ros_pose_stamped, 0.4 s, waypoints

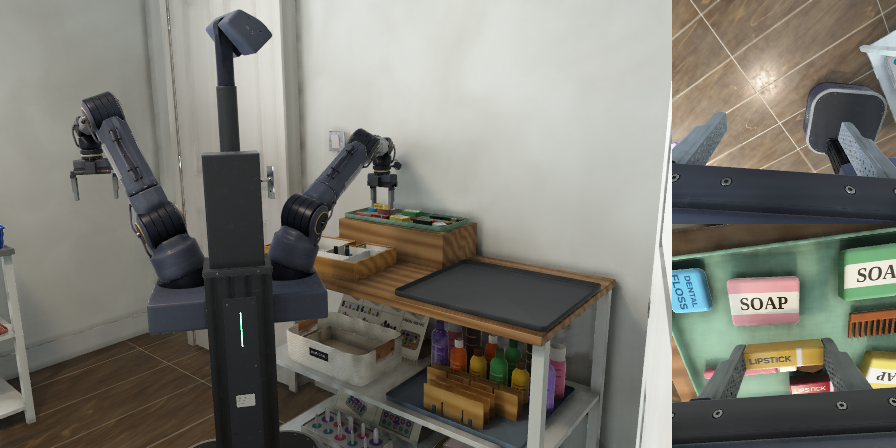R 523 -561 167, 0 0 -100, -81 -59 0, 71. L 400 436 275, 0 0 -100, 0 -100 0, 110. Base. Camera -1534 2 552, 96 -18 -21, -19 -98 -2
right_pose: {position: {x: 0.5226, y: -0.5608, z: 0.1669}, orientation: {x: 0.891, y: -0.454, z: 0.000, w: 0.001}}
right_gripper: {position: 0.0709}
left_pose: {position: {x: 0.3998, y: 0.4361, z: 0.2749}, orientation: {x: 1.000, y: 0.000, z: -0.001, w: 0.000}}
left_gripper: {position: 0.1100}
base: {forward: 0.0000, left: 0.0000, turn_left: 0.000}

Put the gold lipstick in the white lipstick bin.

right_pose: {position: {x: 0.4859, y: -0.5421, z: 0.1692}, orientation: {x: 0.850, y: -0.526, z: -0.001, w: 0.001}}
right_gripper: {position: 0.0609}
left_pose: {position: {x: 0.3999, y: 0.4361, z: 0.2749}, orientation: {x: 1.000, y: 0.000, z: -0.001, w: 0.000}}
base: {forward: 0.0001, left: 0.0001, turn_left: 0.000}
